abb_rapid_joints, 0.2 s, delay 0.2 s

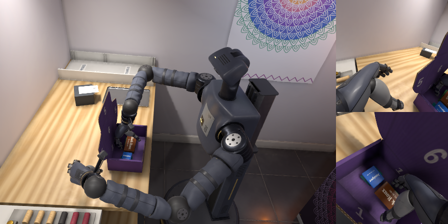R joints 88 29 -90 103 78 -86 74, 476 -60 889, -45 0 -89, 89 1 -45, 87, tips 15 -4 125, 21 99 125, 4 97 126, -13 99 121, -27 97 106. L joints 58 30 -26 69 87 -76 6, 652 154 988, -23 -66 -72, -91 41 -9, 85, tips 15 3 124, 21 -97 125, 4 -97 125, -12 -97 122, -27 -98 106. Torso joints 626. Base. Camera 523 846 1834, -19 -76 -62, -98 17 9
T_ROB_R: MoveAbsJ [87.8,29.3,-90.1,103.5,78.1,-86.1,74.1], vmax, fine, tool0;
T_ROB_R: g_MoveTo 87.1;
T_ROB_R: Set_thumb [15.1,-4.3,124.6];
T_ROB_R: Set_index [20.9,98.6,125.0];
T_ROB_R: Set_middle [4.4,96.9,125.9];
T_ROB_R: Set_ring [-12.7,98.6,121.5];
T_ROB_R: Set_little [-27.2,97.3,105.9];
T_ROB_L: MoveAbsJ [57.8,29.5,-26.2,69.1,87.5,-76.3,6.2], vmax, fine, tool0;
T_ROB_L: g_MoveTo 85.0;
T_ROB_L: Set_thumb [15.1,3.4,124.3];
T_ROB_L: Set_index [20.9,-96.7,125.3];
T_ROB_L: Set_middle [3.8,-96.5,125.4];
T_ROB_L: Set_ring [-12.3,-97.1,121.7];
T_ROB_L: Set_little [-27.4,-97.7,105.8];
Set_torso [625.6];
Set_base [0.0,0.0,0.0];

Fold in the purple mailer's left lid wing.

T_ROB_R: MoveAbsJ [87.3,28.8,-90.3,102.0,79.7,-86.6,72.9], vmax, fine, tool0;
T_ROB_R: g_MoveTo 86.2;
T_ROB_R: Set_thumb [15.0,-4.4,124.6];
T_ROB_R: Set_index [21.4,94.3,126.0];
T_ROB_R: Set_middle [3.4,99.9,124.9];
T_ROB_R: Set_little [-27.5,99.0,105.6];
T_ROB_L: MoveAbsJ [59.4,24.6,-24.6,58.2,90.7,-75.8,11.6], vmax, fine, tool0;
T_ROB_L: g_MoveTo 84.8;
T_ROB_L: Set_thumb [15.2,2.8,124.1];
T_ROB_L: Set_index [20.8,-96.7,125.0];
T_ROB_L: Set_middle [3.9,-96.7,125.4];
T_ROB_L: Set_ring [-12.3,-97.3,121.7];
T_ROB_L: Set_little [-27.4,-97.0,106.5];
Set_base [0.1,0.0,0.0];
